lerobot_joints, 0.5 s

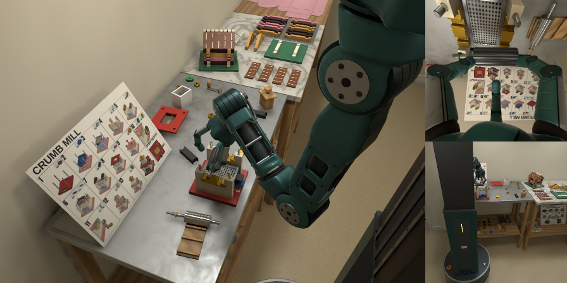R joints 26 -1 128 -26 -103 -99, 390 -163 1035, 42 7 -91, 31 93 21, 65, tips 0 -50 152, 43 25 152, -20 11 147. Torso joints 837. Base. Camera 130 437 1700, 28 -67 -69, -92 -38 0
{"j1.pos": 25.8, "j2.pos": -0.8, "j3.pos": 127.7, "j4.pos": -26.5, "j5.pos": -102.7, "j6.pos": -99.0, "grip.pos": 44, "thumb_x.pos": 0.0, "thumb_y.pos": -50.2, "thumb_z.pos": 152.4, "index_x.pos": 42.8, "index_y.pos": 24.7, "index_z.pos": 152.1, "middle_x.pos": -19.5, "middle_y.pos": 11.3, "middle_z.pos": 147.3, "t1.pos": 836.6, "forward.pos": 0.0, "left.pos": 0.0, "turn_left.pos": 0.0}

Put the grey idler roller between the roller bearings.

{"j1.pos": 28.3, "j2.pos": -0.7, "j3.pos": 120.3, "j4.pos": -26.4, "j5.pos": -95.8, "j6.pos": -91.2, "grip.pos": 34, "thumb_x.pos": 0.0, "thumb_y.pos": -29.0, "thumb_z.pos": 148.4, "index_x.pos": 18.8, "index_y.pos": 8.7, "index_z.pos": 146.1, "middle_x.pos": -18.9, "middle_y.pos": 10.6, "middle_z.pos": 147.2, "t1.pos": 836.7, "forward.pos": 0.2, "left.pos": 0.0, "turn_left.pos": 0.0}
